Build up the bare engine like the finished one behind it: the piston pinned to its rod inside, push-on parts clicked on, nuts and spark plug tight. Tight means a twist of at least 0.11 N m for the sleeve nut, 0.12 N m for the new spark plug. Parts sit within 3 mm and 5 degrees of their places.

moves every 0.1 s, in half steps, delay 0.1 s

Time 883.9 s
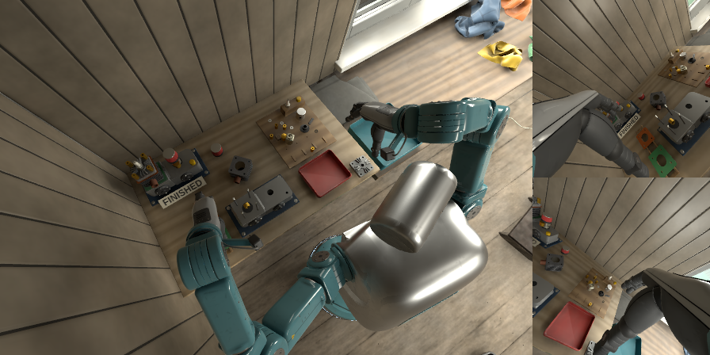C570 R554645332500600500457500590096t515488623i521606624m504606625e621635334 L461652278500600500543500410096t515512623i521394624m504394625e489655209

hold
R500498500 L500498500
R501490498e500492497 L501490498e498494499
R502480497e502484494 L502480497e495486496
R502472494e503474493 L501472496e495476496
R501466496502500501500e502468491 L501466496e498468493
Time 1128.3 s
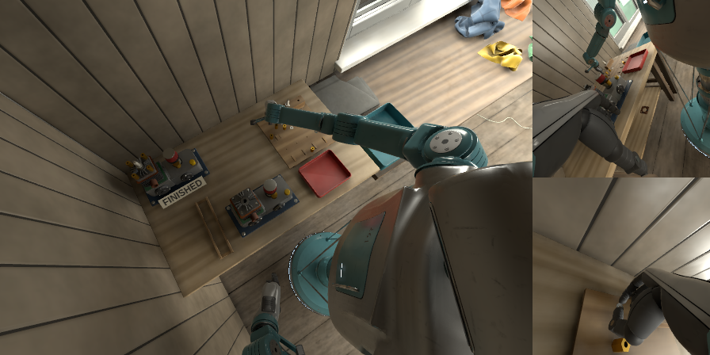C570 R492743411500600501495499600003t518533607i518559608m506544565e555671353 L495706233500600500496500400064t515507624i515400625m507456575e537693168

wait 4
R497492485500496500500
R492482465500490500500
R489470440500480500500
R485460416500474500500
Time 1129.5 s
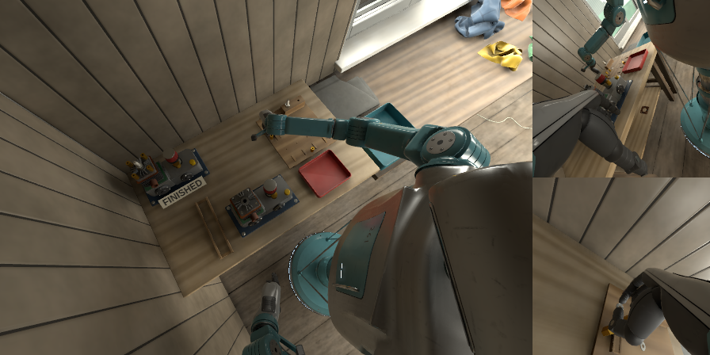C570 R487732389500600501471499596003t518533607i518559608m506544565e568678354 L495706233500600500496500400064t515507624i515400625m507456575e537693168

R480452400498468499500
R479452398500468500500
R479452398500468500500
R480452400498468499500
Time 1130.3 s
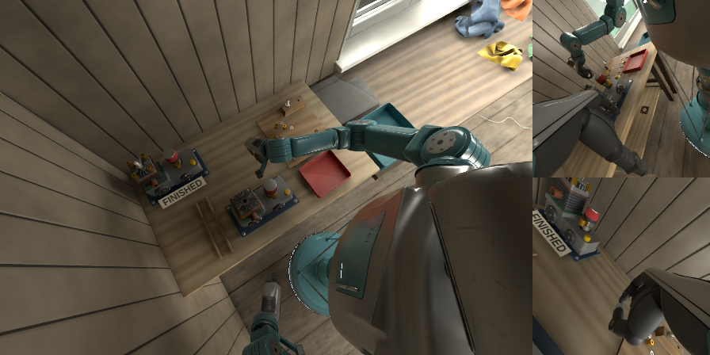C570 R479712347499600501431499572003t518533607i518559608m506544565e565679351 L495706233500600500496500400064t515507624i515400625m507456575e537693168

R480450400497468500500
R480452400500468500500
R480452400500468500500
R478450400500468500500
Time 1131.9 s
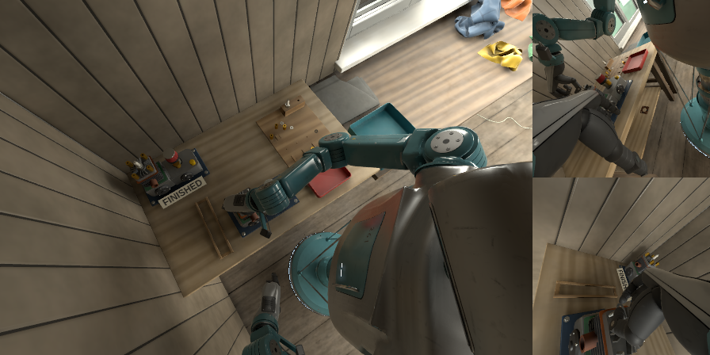C570 R469699294499600500402499521003t517533606i518559607m506544565e544675336 L495706233500600500496500400064t515507624i515400625m507456575e537693168

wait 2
R502504501
R502506501
R502506501
R502508501
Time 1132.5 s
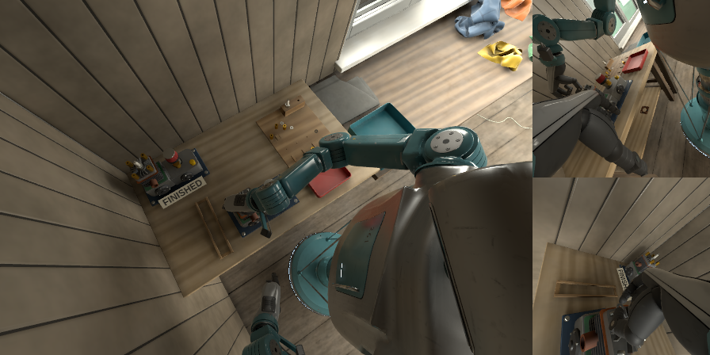C570 R469700294499600500402499521003t517533606i518559607m506544565e544675336 L495706233500600500496500400064t515507624i515400625m507456575e537693168

R503510500
R503510500502500501500
R502510501
R500510500
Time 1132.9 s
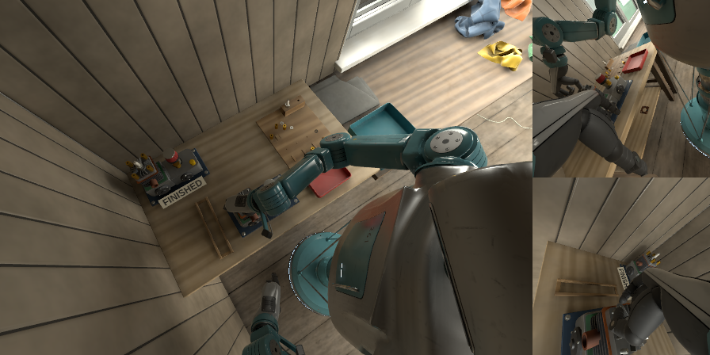C570 R469702294499600500402499521003t517533606i518559607m506544565e545676337 L495706233500600500496500400064t515507624i515400625m507456575e537693168

R500510500
R500508500
hold
R500504500
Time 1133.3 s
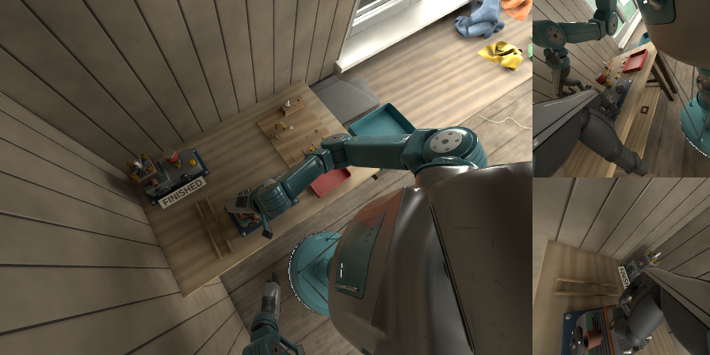C570 R469703294498600501402498521003t517533606i518559607m506544565e546676337 L495706233500600500496500400064t515507624i515400625m507456575e537693168

R500504500
hold
hold
hold
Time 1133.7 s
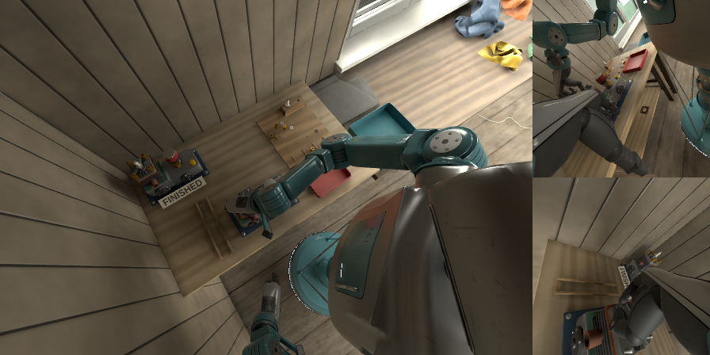C570 R469704294498600501402498521003t517533606i518559607m506544565e546677336 L495706233500600500496500400064t515507624i515400625m507456575e537693168

Rt500501499i500498499
Rt500499500i500499500
Ri500501500
Rt500498500i500502500
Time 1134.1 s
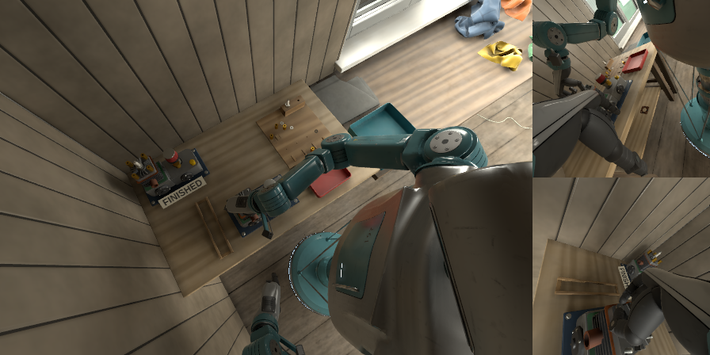C570 R469704294499600501402498521004t517533606i518559608m506544565e546677336 L495706233500600500496500400064t515507624i515400625m507456575e537693168

Rt500497500i500504500
Rt500495501i499507500m500499505
Rt500496500m500500506
Rm500499507
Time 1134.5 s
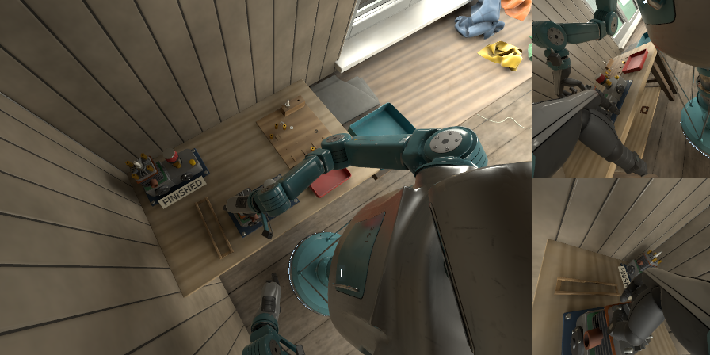C570 R469704294498600501402498521010t517529607i518564607m506544567e546677336 L495706233500600500496500400064t515507624i515400625m507456575e537693168

Rm500500505
hold
R500492500
R500476500m500500501
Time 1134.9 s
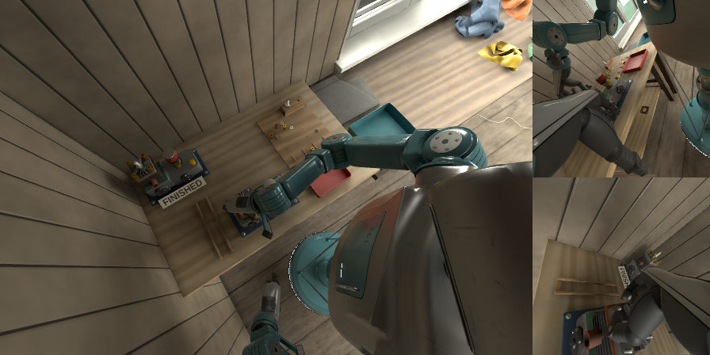C570 R469704294499600501402498521013t517527606i517567608m506543573e546677336 L495706233500600500496500400064t515507624i515400625m507456575e537693168

R506460518500506500500
R520456549500516500500
R535474582500528500500
R547508604501538498500e553506552
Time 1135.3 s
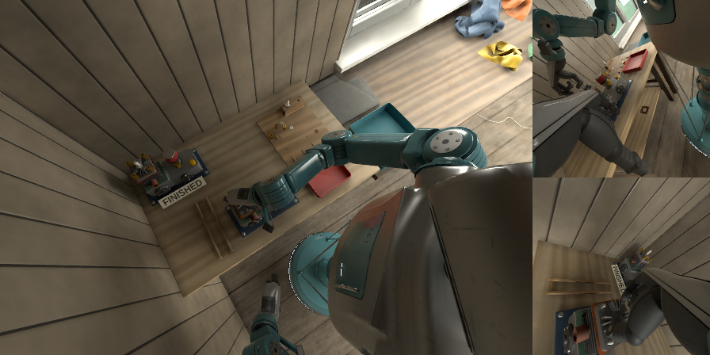C570 R472696301498600501404498528013t517527606i517567608m506543574e546675339 L495706232500600500496500400064t515507624i515400625m507456575e537693168

R552534618501542498500e569510555
R552542621500542500500e576512553
R553542619500542500500e578510547
R553542622501542498500e574504542
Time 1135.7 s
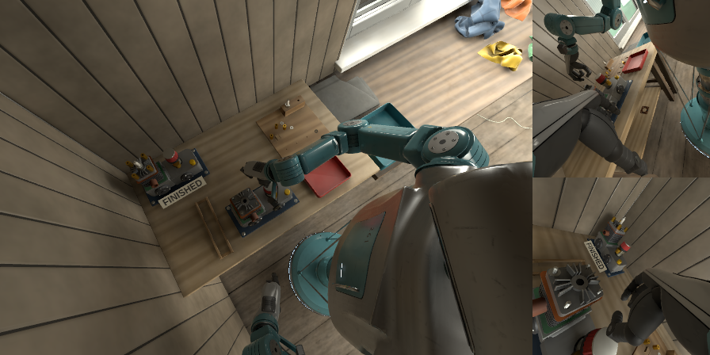C570 R481702322499600501415499552013t517527606i517567608m506543574e560677350 L495706233500600500496500400064t515507624i515400625m507456575e537693168

R552540621501542498500e572498537
R552542621500544500500e569494532
R553542619500544500500e564490528
R553542619501542498500
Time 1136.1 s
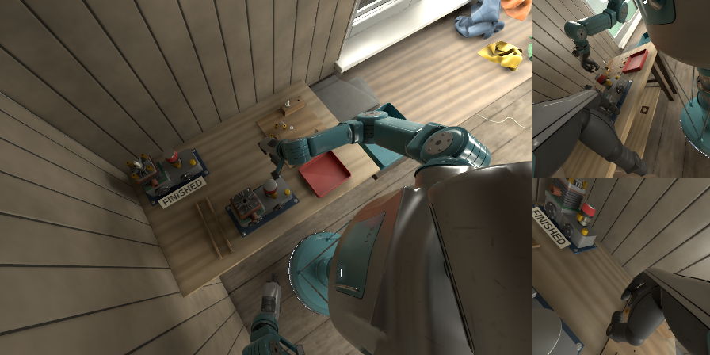C570 R494711350499600501438499578013t517527606i517567608m506543574e575677358 L495706233500600500496500400064t515507624i515400625m507456575e537693168

R552540621501542498500
R552540621500542500500
R553542619502542501500
R553542619502542501500e527488514
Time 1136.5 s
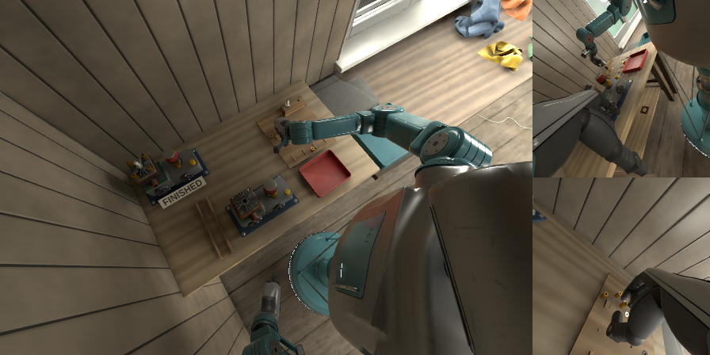C570 R505720376500600500465500593013t517527606i517567608m506543574e586675362 L495706233500600500496500400064t515507624i515400625m507456575e537693168

R550544614501540498500e515490510
R544552602501536498500e505496504
R531556573502526501500
R517552537502514501500
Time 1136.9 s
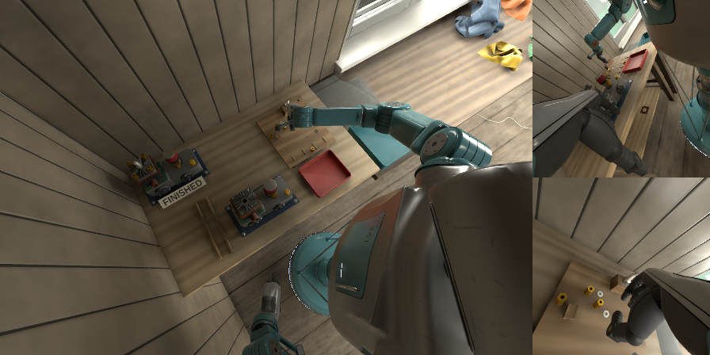C570 R515730398501600501491499600013t517527606i517567608m506543574e590673364 L495706233500600500496500400064t515507624i515400625m507456575e537693168

R504540511
R500524500
R498512499
hold
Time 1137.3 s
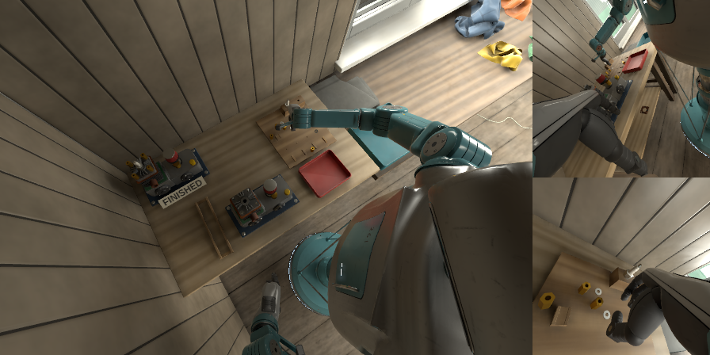C570 R516737401500600501495499600013t517527606i517567608m506543574e589675362 L495706233500600500496500400064t515507624i515400625m507456575e537693168

hold
hold
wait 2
R502518501
R503534502
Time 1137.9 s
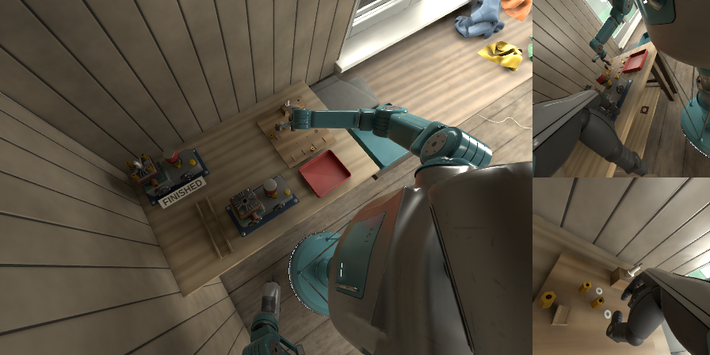C570 R516738401500600501495499600013t517527606i517567608m506543574e589675362 L495706233500600500496500400064t515507624i515400625m507456575e537693168

R502544501
R500542500
R500532500
R500518500
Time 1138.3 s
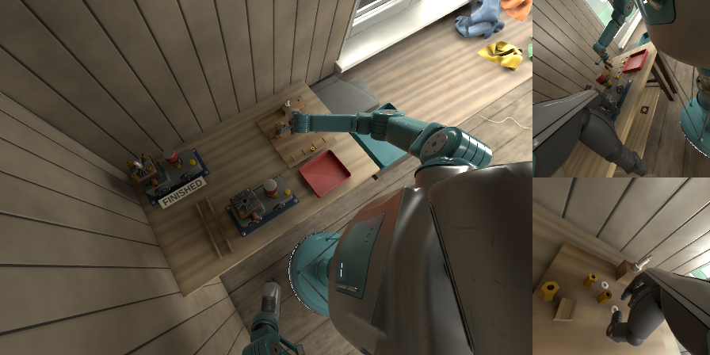C570 R517746401500600501495499600013t517527606i517567608m506543574e587678360 L495706233500600500496500400064t515507624i515400625m507456575e537693168

hold
R500502500
hold
hold
hold
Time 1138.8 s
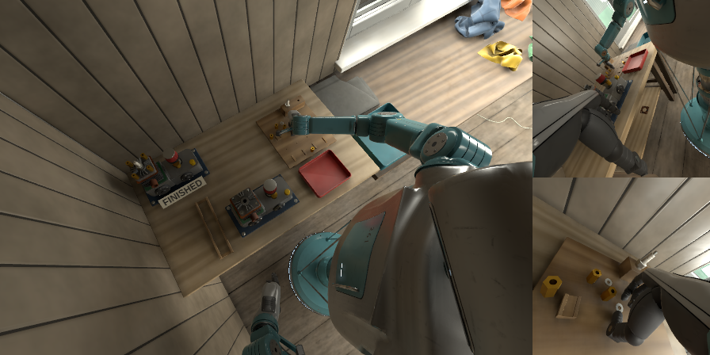C570 R517748401500600501495499600013t517527606i517567607m506543574e586678359 L495706233500600500496500400064t515507624i515400625m507456575e537693168

hold
R500502500
R500504500
R500506500
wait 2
Rt501503500i500498500
Rt501505500i501496500
hold
Ri500496501
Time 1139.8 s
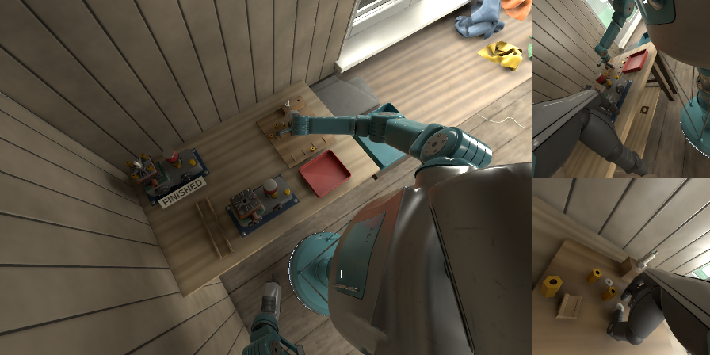C570 R517748401500600501495499600009t517530606i518564607m506543574e586678359 L495706232500600500496500400064t515507624i515400625m507456575e537693168

R501504498i500496501
Rt500502501i500496501
Rt500502500i500495500
Rt500503500i501495500
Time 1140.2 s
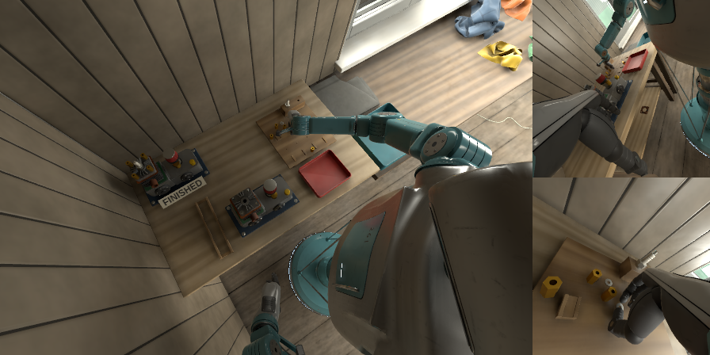C570 R517748401500600502495498600004t518533606i518560608m506543574e586678359 L495706233500600500496500400064t515507624i515400625m507456575e537693168

Rt500499500i500499500
Rt500501499i500498499m500500499
R501504498t500502498i500497498m500500497
R501504498
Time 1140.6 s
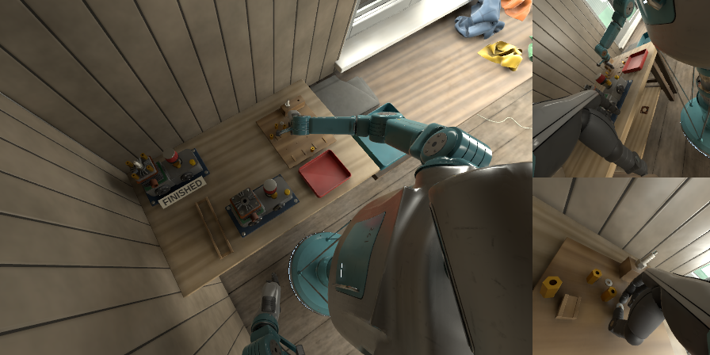C570 R517748401500600502495498600003t518533606i518559607m506543573e586678359 L495706233500600500496500400064t515507624i515400625m507456575e537693168

Rt500503499m500500497
Ri501496499m500500497
Rm500500497
hold
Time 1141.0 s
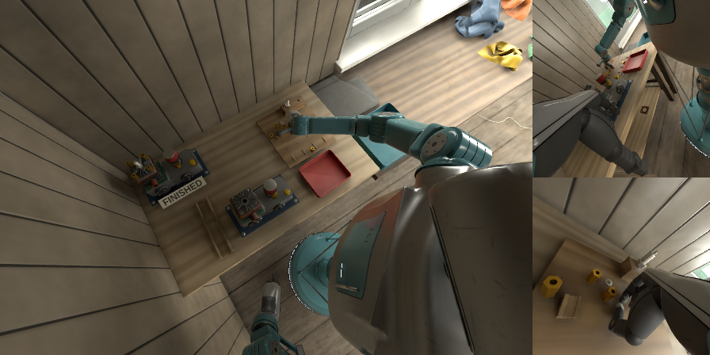C570 R517748401500600501495499600003t518533606i518559607m506543570e586678359 L495706232500600500496500400064t515507624i515400625m507456575e537693168

R501502498m500500497
R501496498
R501486498
R500476500m500501498
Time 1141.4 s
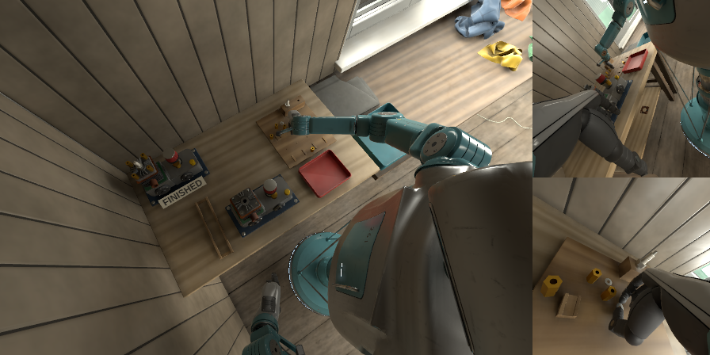C570 R517748401500600501495499600003t518533607i519559608m506543566e587678359 L495706233500600500496500400064t515507624i515400625m507456575e537693168

R499476502
R499482502
R500490500
hold
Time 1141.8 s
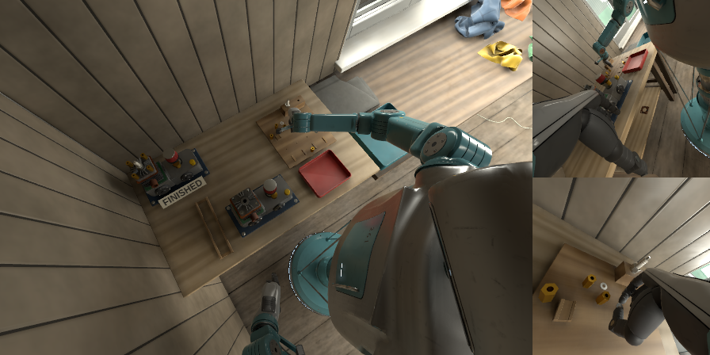C570 R517743401500600501495499600003t518533607i519558608m506544565e588677360 L495706233500600500496500400064t515507624i515400625m507456575e537693168

hold
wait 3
R500484500
R498466496500498500500
R488444477500490500500
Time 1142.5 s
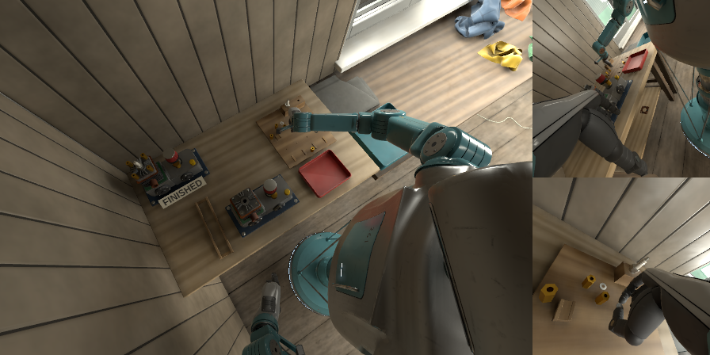C570 R517742401500600501495499600003t518533607i519558608m506544565e588677360 L495706233500600500496500400064t515507624i515400625m507456575e537693168

R478434454500482500500
R467436433500472500500
R460446419498464499500e498490509
R456452411498462499500e489494507
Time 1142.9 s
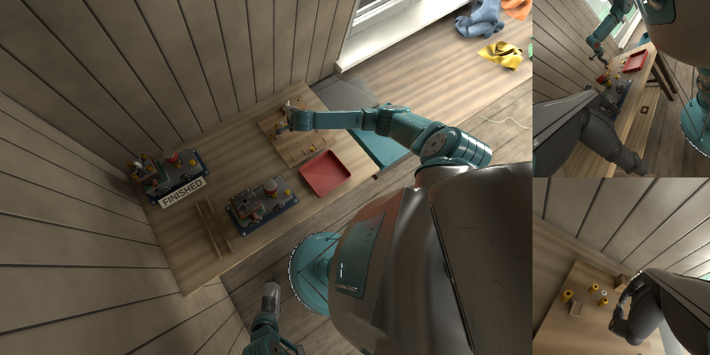C570 R513730393500600502483498598003t518533607i519558608m506544565e591675363 L495706233500600500496500400064t515507624i515400625m507456575e537693168

R456452411500462500500e483498502
R456452411500462500500e478500498
R456452411498462499500
R456452411497462500500
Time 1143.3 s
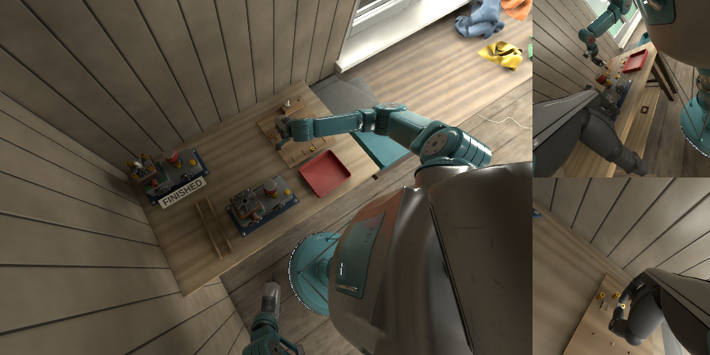C570 R503719374500600502456498590003t518533607i519558608m506544565e587674363 L495706233500600500496500400064t515507624i515400625m507456575e537693168

R456452411499462502500
R456452411500462500500
R455452413500462500500
R455452413498462499500
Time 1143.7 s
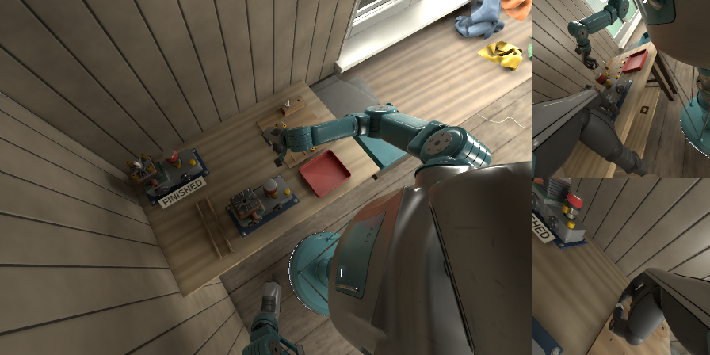C570 R494709355499600501433498575003t518533607i519558608m506544565e579675361 L495706233500600500496500400064t515507624i515400625m507456575e537693168

R456452411498462499500e442492487
R456452411500462500500e438490484
R456452411499462502500e437490480
R456452411497462500500
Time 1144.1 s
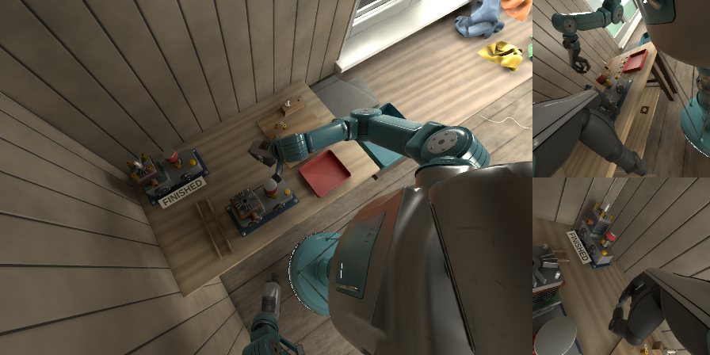C570 R486700339499600501417499556003t518533607i519558608m506544565e567674358 L495706233500600500496500400064t515507624i515400625m507456575e537693168

R458456412498462499500
R460484422500466500500
R467514435500472500500
R482534462499484502500
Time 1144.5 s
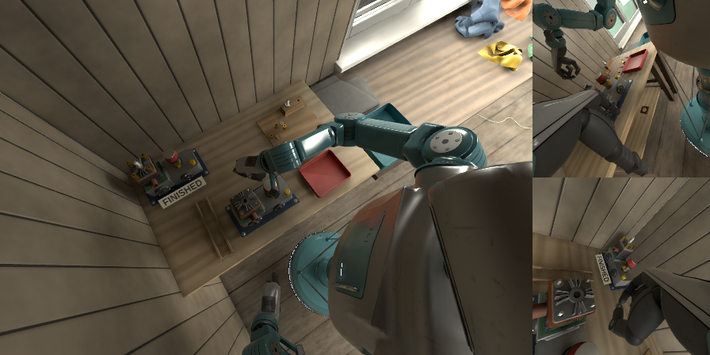C570 R476691319499600501404499529003t518533607i519558608m506544565e554672352 L495706232500600500496500400064t515507624i515400625m507456575e537693168

R494538485499494502500
R500532497
R500518500
hold
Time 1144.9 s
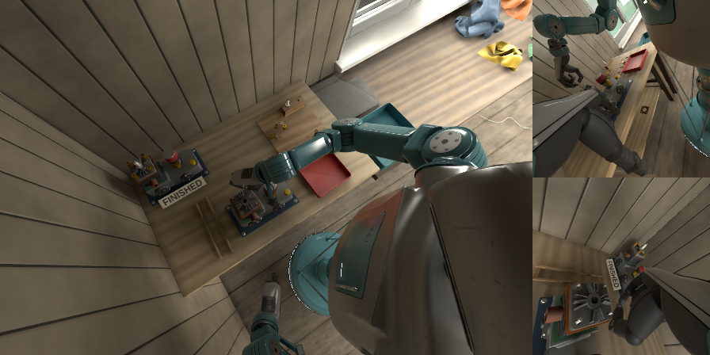C570 R473698314499600500402499522003t518533607i519558608m506544565e554674349 L495706233500600500496500400064t515507624i515400625m507456575e537693168

R500502500
hold
hold
hold
